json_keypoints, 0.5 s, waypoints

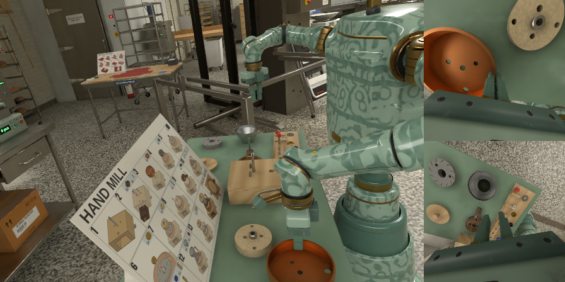R 337 -334 219, -1 0 -100, -93 -36 1, 20. L 418 353 61, -1 0 -100, -30 -95 0, 3. Base. Camera 604 870 598, -4 -91 -41, -98 10 -14
{"right": {"points": [338.1, -334.0, 338.6, 355.7, -326.6, 218.5, 318.6, -341.0, 218.8]}, "left": {"points": [418.3, 353.1, 181.0, 414.1, 342.5, 61.0, 421.1, 364.2, 61.0]}, "base": [0.0, 0.0, 0.000]}

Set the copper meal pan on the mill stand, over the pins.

{"right": {"points": [338.4, -334.7, 338.2, 356.0, -327.3, 218.1, 318.9, -341.6, 218.4]}, "left": {"points": [418.4, 160.6, 257.0, 415.4, 151.4, 137.0, 422.4, 170.2, 137.0]}, "base": [0.3, 0.2, 0.001]}
